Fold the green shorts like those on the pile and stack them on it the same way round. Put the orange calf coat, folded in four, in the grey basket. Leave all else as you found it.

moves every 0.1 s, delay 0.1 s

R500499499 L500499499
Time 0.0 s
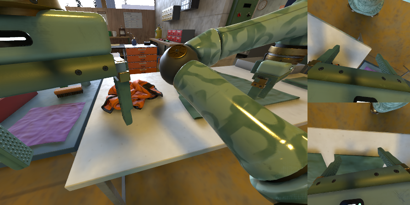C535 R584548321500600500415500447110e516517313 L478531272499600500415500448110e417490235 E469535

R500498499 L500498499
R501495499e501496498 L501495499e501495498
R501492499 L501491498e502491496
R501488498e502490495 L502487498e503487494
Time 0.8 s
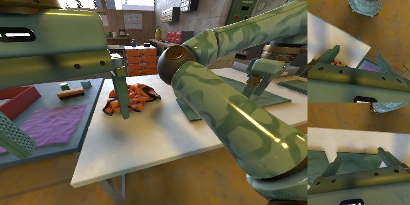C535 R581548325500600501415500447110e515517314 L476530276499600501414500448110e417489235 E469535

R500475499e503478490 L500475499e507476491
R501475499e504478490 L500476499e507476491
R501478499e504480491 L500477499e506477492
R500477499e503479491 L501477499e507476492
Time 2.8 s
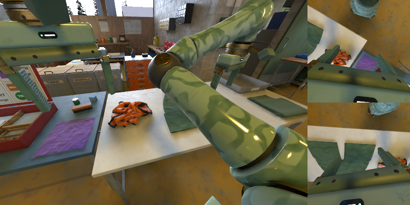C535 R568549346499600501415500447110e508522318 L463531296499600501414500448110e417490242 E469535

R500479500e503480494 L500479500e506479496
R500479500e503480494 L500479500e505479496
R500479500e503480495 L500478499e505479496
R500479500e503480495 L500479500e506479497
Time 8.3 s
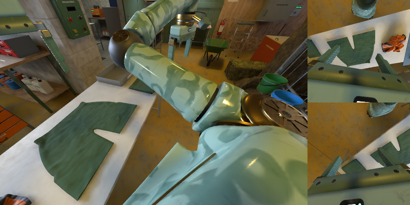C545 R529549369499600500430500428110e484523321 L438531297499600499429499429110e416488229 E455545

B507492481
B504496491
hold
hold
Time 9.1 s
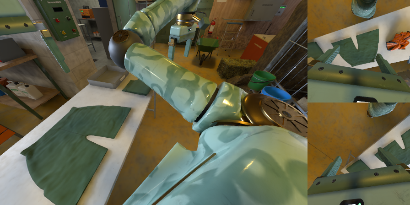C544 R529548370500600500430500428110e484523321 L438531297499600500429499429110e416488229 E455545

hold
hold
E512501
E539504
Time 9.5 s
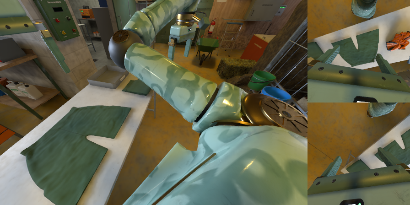C544 R529548370500600500430500428110e484523321 L438531297499600500429499429110e416488229 E455545

E573507
E600509
E609510
E596509
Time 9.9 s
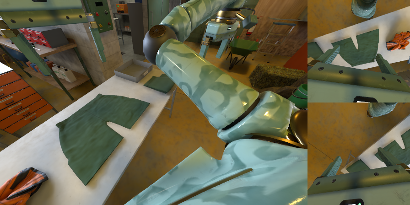C546 R575548352500600500410500457110e517522322 L465530315499600500409499458110e421487259 E475547

E564506
hold
hold
hold
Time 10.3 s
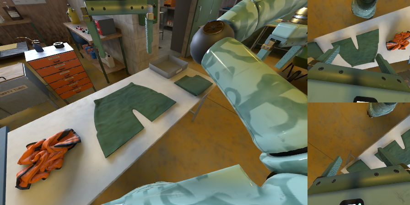C547 R600547333500600500403500477110e536522317 L484530321499600500402499479110e429487276 E488548

hold
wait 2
L491504504502499501497
L481509510504498502491
L468515518507497502500
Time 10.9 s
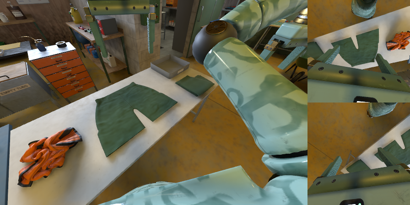C547 R600547333500600500402500478110e537522317 L483530322499600501402499478107e428487276 E488548

L460519522509497503494
L455522524510496503500
L455522525510496503494
L456521525510496504500
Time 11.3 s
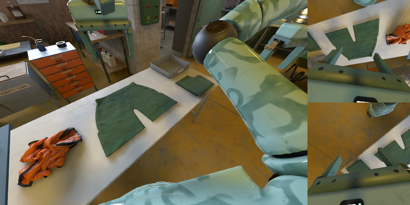C547 R600547333500600500402500478110e537522317 L468538330495599512403498474095e417491276 E488548

L456521524510496504494
L456520524510496504500
L455520524509496504493
L455520524509496504500
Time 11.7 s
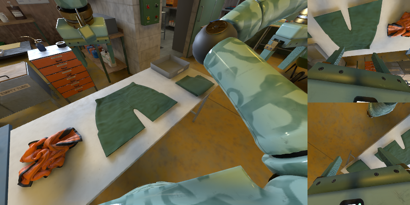C547 R600547333500600500402500478110e537522317 L450547341489596526405498469083e406496274 E488548

L455521524510496504494
L456521524511496504500
L456521524510496503494
L456519524510496503500
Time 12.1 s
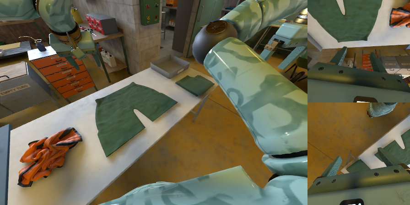C547 R600547333500600500402500478110e537522317 L431556351483591537407497463070e397503272 E488548

L454520524510496504494
L455520524510496504500
L457519523510496504497
L464516518508497503500
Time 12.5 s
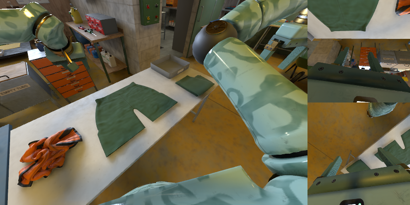C547 R600547333500600500402500478110e537522317 L413564361476584548409499458058e391511271 E488548

L474511513506497502500
L487505507
L496501502502500501500
hold
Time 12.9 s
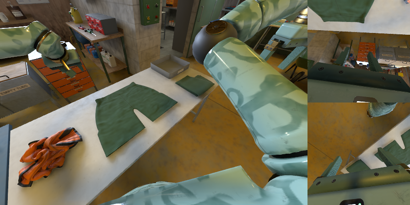C547 R600547333500600500402500478110e537522317 L402570367472579554411500454055e389516271 E488548

hold
hold
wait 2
L501498500
hold
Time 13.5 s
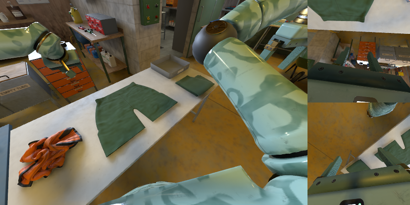C547 R600547333500600500402500478110e537522317 L401570367472579555411500455055e388516271 E488548

hold
L500500499
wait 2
R502498498499499499500
R504496496498496497500
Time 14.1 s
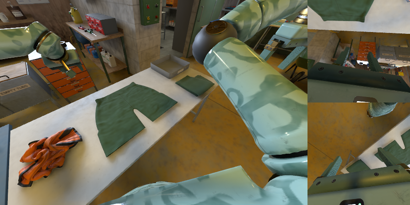C547 R600547333500600500403500478110e537522317 L402569367472579555411500455055e389516271 E488548

R507493493496494494500e502507502
R509490491493491492500e503510503
R511486488490489491500e504509503
R512482485488487489500e504511503
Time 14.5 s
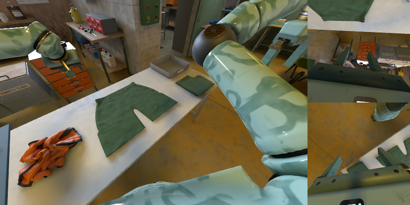C547 R604544330509599493406507467110e538524318 L402569367472579555411500455055e389516271 E488548

R512478483485485488500e503515503
R510473482482484487500e506517504
R507468482478483487500e507518504
R503464482474483487500e506520503
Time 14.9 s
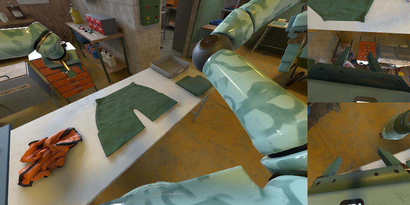C547 R608536324527594479415513448110e539529319 L402569367472579555411500455055e388516271 E488548

R497460482469483487500e504523502
R490457482466485488500e506524502
R480454485462487489500e507526502
R470454489459490491500e509528501
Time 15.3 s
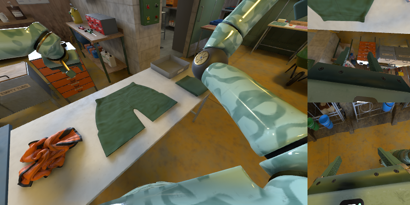C547 R607520317551572453432501426110e541537320 L402570367472579555411500455055e388516271 E488548

R459457494457494492500e508531499
R447461498456499493500e508530498
R436469502456504494500e508531497
R426480506457510495500e509533495
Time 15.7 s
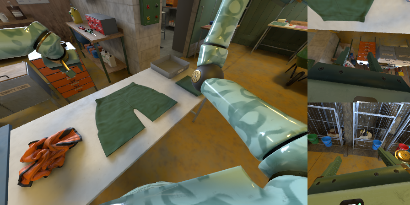C547 R588500314564522426437459433110e545552319 L402569367472579555411500455055e388516271 E488548

R417493509460515496500e510533494
R409507511464519495500e511532492
R398521509469524492500e510530491
R389533504477528488500e507525491
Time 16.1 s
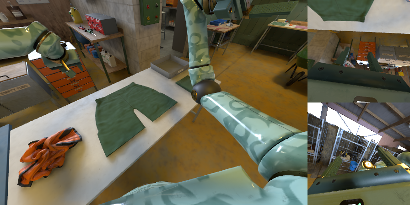C548 R553499318547472416424439478110e549565316 L402569367472579555411500455055e389516271 E488548

R383542493489529481500e502516494
R378547476506525472500e496502498
R377550455524518462500e487486503
R382556441537513453500e480474507
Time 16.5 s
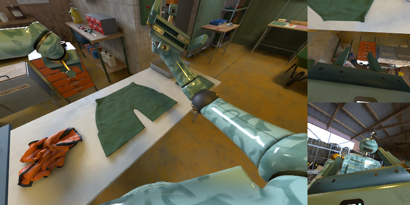C548 R504516313503458409407465513110e546568315 L402570367472579555411500455055e388516271 E488548

R396565442544513451500e477467507
R414573455546515455500e477464505
R432576472546517461500e478465502
R448573489544518469500e481468500
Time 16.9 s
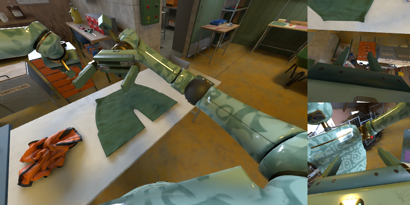C547 R467539292481515403403513521110e539557316 L402569367472579555411500455055e389516271 E488548

R460566503542518476500e483470499
R469555514539517483500e486473498
R477544520536515488500e488475498
R482534522531512492500e490479497
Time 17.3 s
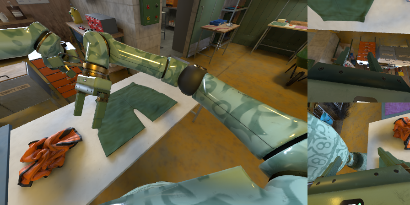C547 R448569293477577440422522558110e530543316 L402570367472579555411500455055e389516271 E488548

R486525522526510495500e492482497
R489517519521508497500
R493510514516505499500
R496506509510503500500
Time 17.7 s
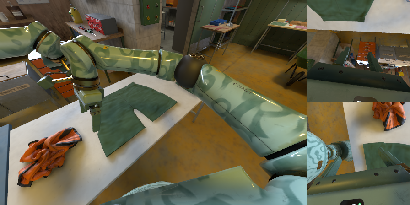C547 R442579301478593472432505573110e526537314 L402569367472579555411500455055e389516271 E488548

R498502505505502500500
hold
hold
hold
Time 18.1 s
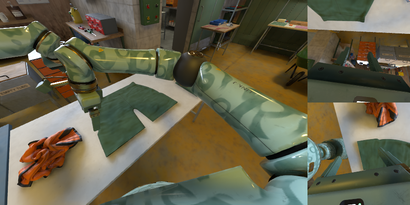C547 R441581303477595479433500574110e526536314 L402569367472579555411500455055e389516271 E488548

hold
hold
R501499499
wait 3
R501501499 L500501500
R501505500e501500501 L500504500e499505501
R500510500e501502502 L501510500e499511501
R500515500e500508504 L500516500e498516502
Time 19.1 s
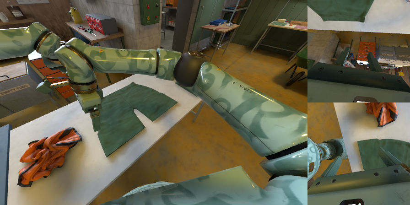C547 R442581303477595479433500574110e526536315 L402570367472579555411500455055e388518271 E488548

R500520500e500515505 L500521500e497520502
R500523500e500518505 L500524500e496523502
R500528500e500520505 L500528500e496524503
R500524500e500519505 L500524500e497521503
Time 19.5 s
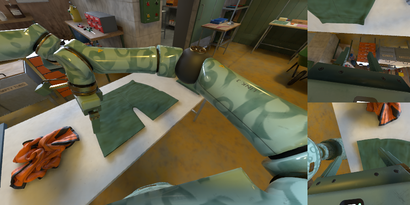C548 R442581300477595479433500574110e527534314 L402571365472579555411500455055e388517269 E488548

R500520500499500500500e500518506 L501521500e497520503
R501521500e500519506 L500521500499499500500e496521503
R501520499e500518506 L500520499e496520503
R500519499e500518506 L500519500500500500500e496519502
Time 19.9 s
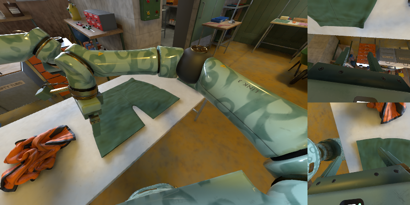C547 R443583298477595479433501575110e528534314 L403573362472579554411500454055e387518268 E488548

R500519499e499519506 L500519499e495520502
R500520500e499519506 L500519500e495520502
R500518500e500517506 L501518500e496519502
R500519499e499518507 L501519499e496519503
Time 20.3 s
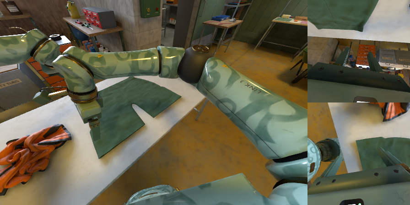C547 R443583295477595479433501575110e528533313 L403572359472579554411500454055e386518266 E488548

R500520499e499519507 L500520500e495521503
R500522499e499521507 L500521500e495522503
R500520500e500519507 L500520500e495521503
R501518500e499518507 L501518499e495519503
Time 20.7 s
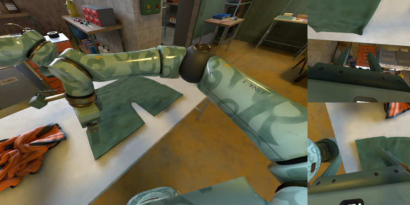C548 R444583291477595479433501575110e529533312 L404572355472579554411500455055e384518263 E488548

R501518499e499518507 L501518499e495519503
R500518499e499518507 L500519500e495520503
R500518500e499517507 L500518500e495520503
R500519499e499517507 L500518499e495519503
